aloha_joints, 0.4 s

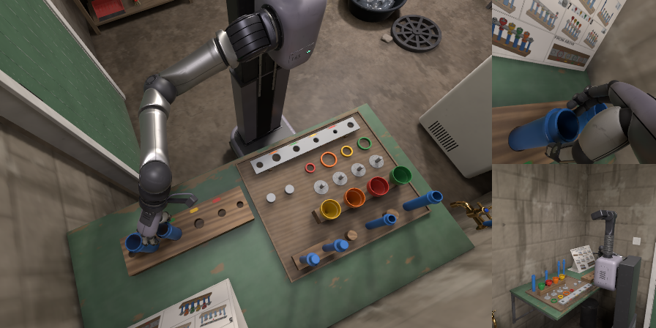R joints 145 109 51 91 -131 -77 43, 374 -606 166, 0 0 -100, 53 -85 0, 47, tips 13 9 104, 20 69 105, 5 69 105, -8 35 51. Torso joints 813. Base. Camera 570 -426 869, -33 15 -93, 49 87 -3
[2.532, 1.908, 0.898, 1.590, -2.291, -1.351, 0.749, 0.59, 0.013, 0.009, 0.104, 0.020, 0.069, 0.105, 0.005, 0.069, 0.105, -0.008, 0.035, 0.051, 0.813, 0.000, 0.000, 0.000]

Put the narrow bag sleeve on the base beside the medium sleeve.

[2.541, 1.863, 0.954, 1.675, -2.251, -1.450, 0.750, 0.59, 0.013, 0.009, 0.104, 0.020, 0.069, 0.105, 0.005, 0.069, 0.105, -0.008, 0.034, 0.055, 0.813, 0.000, 0.000, 0.000]
